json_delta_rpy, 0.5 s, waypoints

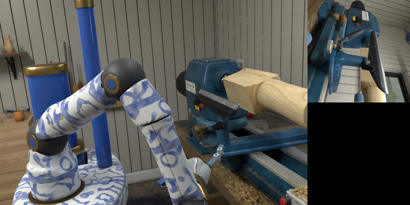R 123 413 982, -92 38 9, 19 23 95, 142, tips 0 -82 147, 71 41 147, -71 41 147. Camera 918 128 1348, -95 21 -23, 23 97 -8

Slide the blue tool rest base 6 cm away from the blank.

{"done": true}
